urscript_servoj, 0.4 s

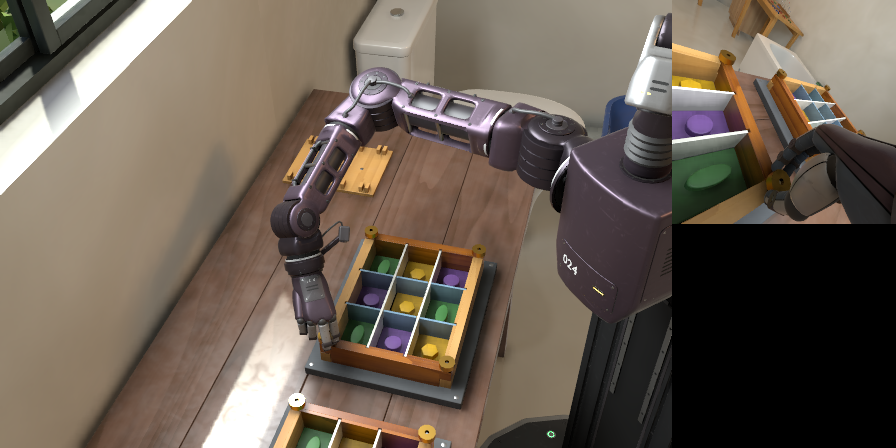R joints 94 66 -113 100 123 -48 -62, 447 -222 77, -1 0 -100, 20 98 0, 20, tips 13 24 104, 21 54 106, 6 58 106, -8 34 56, -18 33 50. Torso joints 655. Base. Camera 737 564 1076, -28 -69 -67, -89 44 -7
servoj([1.6388, 1.1457, -1.9768, 1.7447, 2.1401, -0.8311, -1.0879])
rq_move(193)
set_thumb([0.013, 0.024, 0.104])
set_index([0.021, 0.054, 0.106])
set_middle([0.006, 0.058, 0.106])
set_ring([-0.008, 0.034, 0.056])
set_little([-0.018, 0.033, 0.050])
set_torso([0.655])
set_base([0.000, 0.000, 0.0000])

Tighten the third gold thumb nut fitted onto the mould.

servoj([1.7294, 1.2277, -2.0945, 1.9411, 1.7161, -0.5750, -0.3568])
rq_move(249)
set_thumb([0.016, 0.050, 0.094])
set_index([0.018, 0.043, 0.101])
set_middle([0.005, 0.042, 0.099])
set_ring([-0.008, 0.034, 0.052])
set_little([-0.017, 0.034, 0.047])
set_base([0.000, 0.000, -0.0003])
